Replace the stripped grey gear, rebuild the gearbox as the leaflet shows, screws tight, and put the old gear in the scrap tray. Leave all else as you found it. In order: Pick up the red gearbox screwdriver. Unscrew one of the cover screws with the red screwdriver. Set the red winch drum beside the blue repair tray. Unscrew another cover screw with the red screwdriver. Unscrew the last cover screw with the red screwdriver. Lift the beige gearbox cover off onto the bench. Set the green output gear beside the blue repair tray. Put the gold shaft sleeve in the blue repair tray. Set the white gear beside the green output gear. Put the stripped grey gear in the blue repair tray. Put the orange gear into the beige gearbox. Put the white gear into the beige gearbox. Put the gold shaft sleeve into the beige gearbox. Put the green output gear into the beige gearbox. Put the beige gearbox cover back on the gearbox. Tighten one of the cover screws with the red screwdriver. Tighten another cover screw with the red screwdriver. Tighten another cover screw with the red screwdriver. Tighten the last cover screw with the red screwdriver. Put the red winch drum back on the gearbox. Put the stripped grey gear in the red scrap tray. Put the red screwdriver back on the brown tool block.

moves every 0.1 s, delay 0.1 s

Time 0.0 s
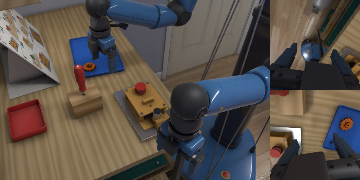C546 R472655433500600500434500575094e540621467 L527655337500600500434500575094e595612375

hold
R500497500 L500497500
R500490500e500491500 L500490500e500491500
R500482500e500482500 L500482500e500482500
R500477500e500478500 L501477500e500478500
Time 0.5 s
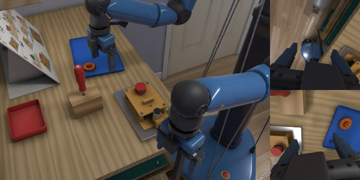C546 R472652433500600500434500575094e540619467 L527652336500600500434500575094e595611375

R501475501e499479500 L501475501e500479500
R501476500e499480500 L500476501e500479500
R500482500e501480500 L500482500e500480500
R500490500e502483501 L500490500e501483501
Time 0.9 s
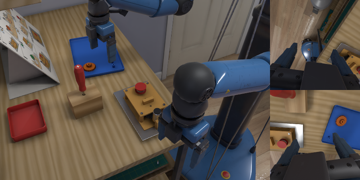C546 R472641433500600500434500575094e540609467 L527641337500600500434500575094e595601375

hold
hold
hold
hold
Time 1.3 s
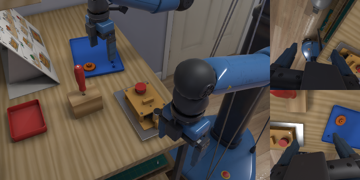C546 R472640433500600500434500575094e540605467 L527640337500600500434500575094e595597376

hold
R508502494
R517506487
R523508481
R526509478
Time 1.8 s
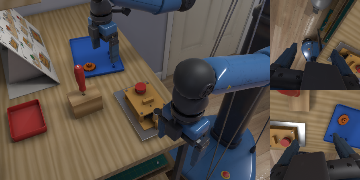C546 R475641430500600500434500575094e542606467 L527640337500600500434500575094e595597375

R522509480
R516507486
R508503493
hold
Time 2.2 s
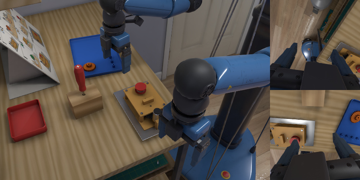C546 R485645422500600500434500575094e547607467 L527640337500600500434500575094e595597375

R500500500
hold
hold
B500494500
